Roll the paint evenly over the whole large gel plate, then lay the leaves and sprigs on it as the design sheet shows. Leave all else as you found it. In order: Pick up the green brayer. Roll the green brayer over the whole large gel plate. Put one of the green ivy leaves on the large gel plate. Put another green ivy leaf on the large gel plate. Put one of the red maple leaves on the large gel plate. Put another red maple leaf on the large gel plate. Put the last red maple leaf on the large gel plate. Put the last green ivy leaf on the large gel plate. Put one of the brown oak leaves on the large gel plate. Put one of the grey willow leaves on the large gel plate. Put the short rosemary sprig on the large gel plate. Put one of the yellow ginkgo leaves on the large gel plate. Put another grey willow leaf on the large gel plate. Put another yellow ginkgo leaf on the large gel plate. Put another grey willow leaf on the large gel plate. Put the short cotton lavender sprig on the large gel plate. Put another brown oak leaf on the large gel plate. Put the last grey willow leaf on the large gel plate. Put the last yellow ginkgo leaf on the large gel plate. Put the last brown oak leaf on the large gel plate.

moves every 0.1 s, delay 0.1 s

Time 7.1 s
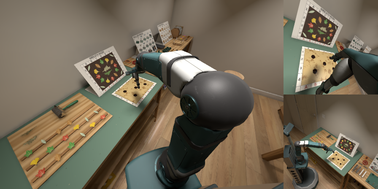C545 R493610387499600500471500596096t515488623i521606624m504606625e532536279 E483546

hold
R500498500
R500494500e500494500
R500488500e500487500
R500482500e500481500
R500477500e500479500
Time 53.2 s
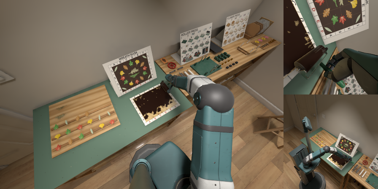C560 R567680383545586525450501587010t516533624i524558625m507558625e555570283 E558560

R483512480498500503500
R468512480497500505500
R457507475496500507500
R447504469495500509500
R442505466494500510500
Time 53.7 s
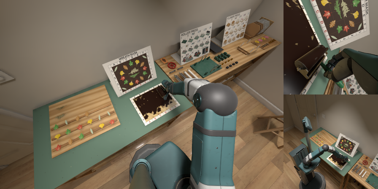C560 R555684370539589523450500587010t516533624i524558625m507558625e551565281 E558560

R439506466494500510500
R438506465494500510500
R437505464494500510500
R438505465494500510500
R446505470495500508500
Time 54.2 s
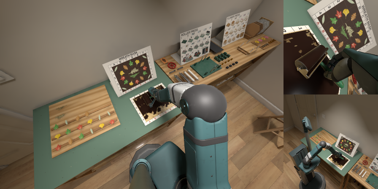C560 R524687352523596513450500587010t516533624i524558625m507558625e538561276 E558560

R458503476496500506500
R475495486497500504500
R489489495
R497490499
hold
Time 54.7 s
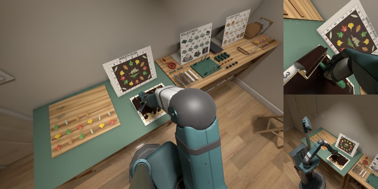C560 R506686342514599508450500587010t516533624i524558625m507558625e530558271 E558560

hold
hold
R516498477501500499500
R535496456503500498500
R549495450504500496500
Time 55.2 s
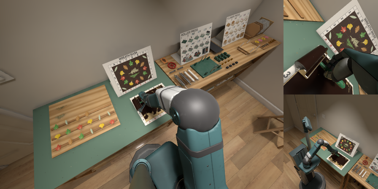C560 R509685339515599508450501587010t517533624i524558625m507558625e532556269 E558560

R556497462504500493500
R560503488504500491500
R561506513505500489500
R561503527506500488500
R560497532507500488500
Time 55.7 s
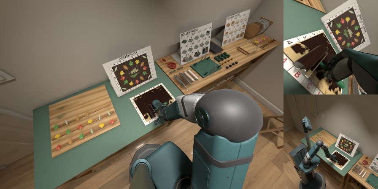C560 R536685327527595516451499587010t517533624i524558625m507558625e543551267 E558560

R559494532507500488500
R559493532507500487500
R559493533507500487500
R556494532507500487500
R548495527507500489500
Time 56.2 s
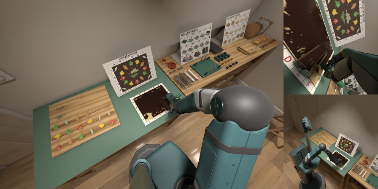C560 R566683343547584527451500587010t516533624i524558625m508558625e555555271 E558560

R538495520506500491500
R523490511
R508486503
R497489497500500501500
R489497493499500503500t501522492
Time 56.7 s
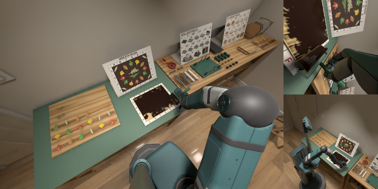C560 R582678352557576532451500587010t516533624i524558625m507558625e561557272 E558560

R480507488497500505500
R471514483496500507500
R461513478495500509500
R454508474494500510500
R449505471493500511500
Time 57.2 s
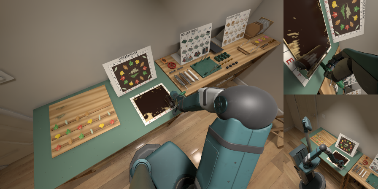C560 R570682345549583528451500587010t516533624i524558625m508558625e557556271 E558560

R447506469493500511500
R445506469493500512500
R443506469493500512500
R442506468494500512500
R444506468494500511500
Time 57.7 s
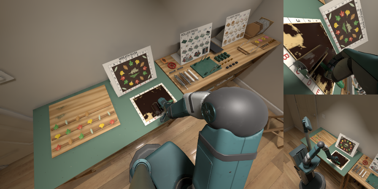C560 R539686327529594517451500587010t516533624i524558625m507558625e543551267 E558560

R451505473494500509500
R461503479495500507500
R476496488498500505500
R490489497
R498490507500500500500
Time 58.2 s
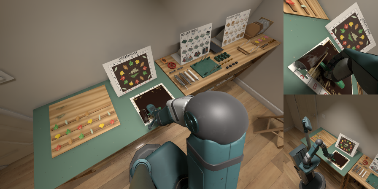C560 R521686317517598510451499587010t516533624i524558625m507558625e536549263 E558560

R501495515500499499500
R509504518501500498500
R519509517502500496500
R533505519504500494500
R544498525505500492500
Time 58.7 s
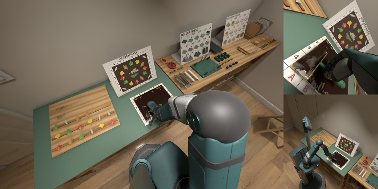C560 R525687324520597511451500587010t516533624i524558625m507558625e537551266 E558560

R553494530506500490500
R558493533507500489500
R561493534507500488500
R561493534507500487500i498491497
R561493533508500487500
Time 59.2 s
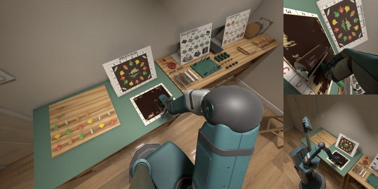C560 R555684341539589522451500587010t516533624i524558625m508558625e552555272 E558560

R559493532508500487500
R551494527506500489500
R540494521505500491500
R523491511
R509487503502500498500
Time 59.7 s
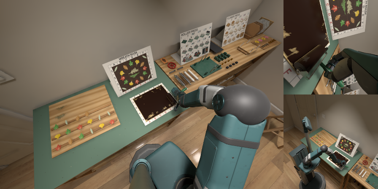C560 R580681355555578531451500587010t516533624i524558625m508559625e561559274 E558560

R502489500
hold
hold
hold
R489499517498500503500
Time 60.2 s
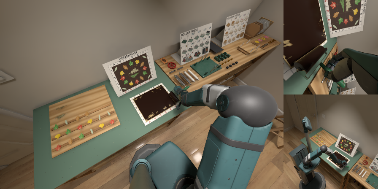C560 R581678356556577532451500587010t516533624i524558625m507558625e561558273 E558560

R476499533496500507500
R464502537494500509500
R457506528494500510500
R451512508495500510500
R447516487495500509500
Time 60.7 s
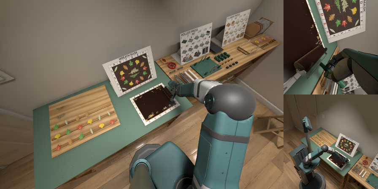C560 R568679369546585526451501587010t516533624i524558625m507558625e556563278 E558560

R443514473495500510500
R440508467495500510500
R438506465495500510500
R438505465494500510500
R437505465494500510500
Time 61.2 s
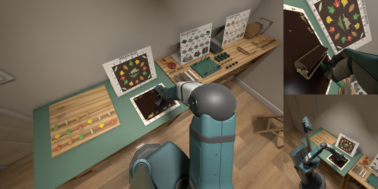C560 R535686355529594517451500587010t516533624i524558625m507558625e541560276 E558560

R439505465494500510500
R447505469495500508500
R458503476496500507500
R475495486
R489488499
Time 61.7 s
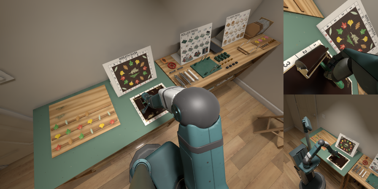C560 R509688340515599508451500587010t516533624i524558625m507558625e531558272 E558560

R495488527501500500500
R499495551501500498500
R518504554502500496500
R540508543504500494500
R551504532505500493500
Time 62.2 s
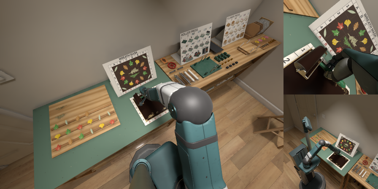C560 R513686358519598510451500587010t516533624i524558625m507558625e535565278 E558560

R551499528505500493500
R550496528505500492500
R550496527504500492500
R550495527504500493500
R549496527505500493500
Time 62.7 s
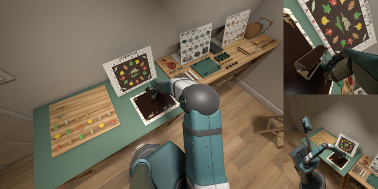C560 R536686372530594517451500587010t516533624i524558625m508559625e543568282 E558560

R549495527505500492500
R548496526505500492500
R541496522504500494500
R531496516503500495500
R518491509
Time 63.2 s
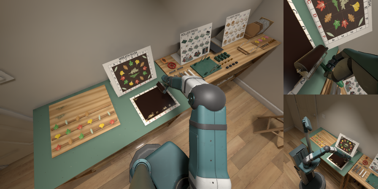C560 R560684385541588523451500587010t516533624i524558625m508559625e553574286 E558560

R507487502
R500488491
R496495482
R487506480499500502500
R476514481498500504500
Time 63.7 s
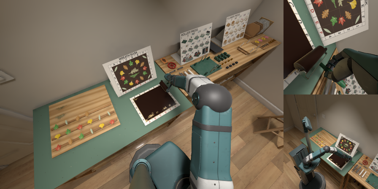C560 R564680384544586525450500587010t516533624i524558625m507558625e554571284 E558560

R464513479496500506500
R455507474495500507500
R448504470495500508500
R443505467495500509500
R441505466495500509500
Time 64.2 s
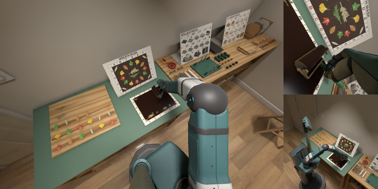C560 R545685372534592519450500587010t516533624i524558625m507558625e546567282 E558560

R440505466495500509500
R440505466494500509500
R441505467494500509500
R449504471495500508500
R460502477497500506500
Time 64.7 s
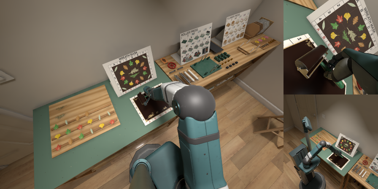C560 R514688354519598511451500587010t516533624i524558625m507558625e533563277 E558560

R477495487
R490488495
R497490499
hold
hold
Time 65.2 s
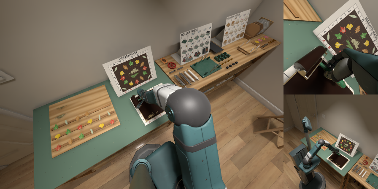C560 R503686349513599508450500587010t516533624i524558625m507558625e529561274 E558560

hold
R511496484
R523494470500501499500
R533495467501500498500
R538499474502500496500
